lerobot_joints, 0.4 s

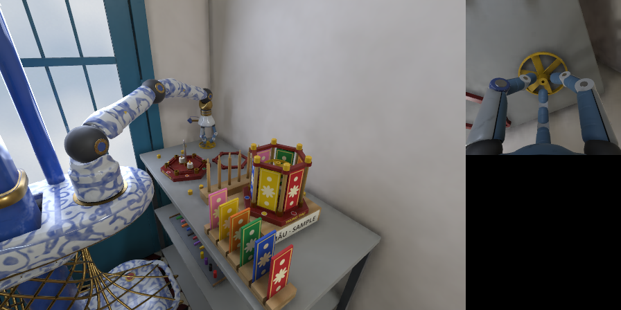R joints -37 68 -27 44 26 72 -10, 627 293 34, 0 0 -100, 89 46 0, 27, tips 0 -21 146, 19 11 146, -18 10 147. Torso joints 478. Base. Camera 55 -745 542, 52 72 -46, 81 -58 2
{"j1.pos": -37.1, "j2.pos": 68.0, "j3.pos": -27.2, "j4.pos": 44.2, "j5.pos": 26.3, "j6.pos": 72.2, "j7.pos": -10.0, "grip.pos": 19, "thumb_x.pos": 0.0, "thumb_y.pos": -21.4, "thumb_z.pos": 146.3, "index_x.pos": 18.6, "index_y.pos": 11.1, "index_z.pos": 146.4, "middle_x.pos": -18.4, "middle_y.pos": 10.3, "middle_z.pos": 146.7, "t1.pos": 478.4, "forward.pos": 0.0, "left.pos": 0.0, "turn_left.pos": 0.0}

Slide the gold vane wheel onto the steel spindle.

{"j1.pos": -37.1, "j2.pos": 68.9, "j3.pos": -26.9, "j4.pos": 44.6, "j5.pos": 26.4, "j6.pos": 70.8, "j7.pos": -10.0, "grip.pos": 7, "thumb_x.pos": 0.0, "thumb_y.pos": -12.2, "thumb_z.pos": 146.2, "index_x.pos": 10.5, "index_y.pos": 6.5, "index_z.pos": 146.4, "middle_x.pos": -12.1, "middle_y.pos": 6.9, "middle_z.pos": 146.8, "t1.pos": 478.5, "forward.pos": 0.0, "left.pos": 0.1, "turn_left.pos": 0.0}
